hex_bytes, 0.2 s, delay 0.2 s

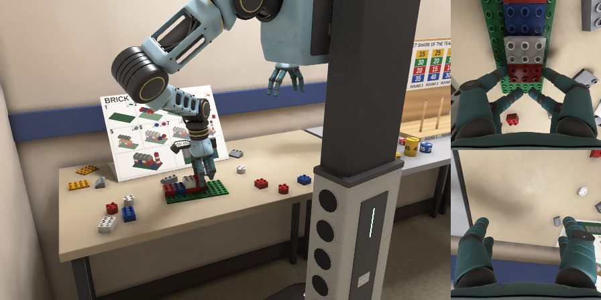R 221 253 1307, 0 100 0, -84 0 -55, 112, tips 19 -66 131, 19 66 131, -19 66 131, -19 -66 131. L -73 466 1013, 8 100 3, -30 -1 95, 51, tips 18 32 130, 19 -35 131, -19 -11 126, -19 12 126. Base. Camera 510, -1 35 94, 100 2 0

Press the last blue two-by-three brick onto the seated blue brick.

80080080080080080000080080080080080080080080080080080080080F8126EF7EF80371D7B88007EF80480081D8018007E380180081C7FD800800800
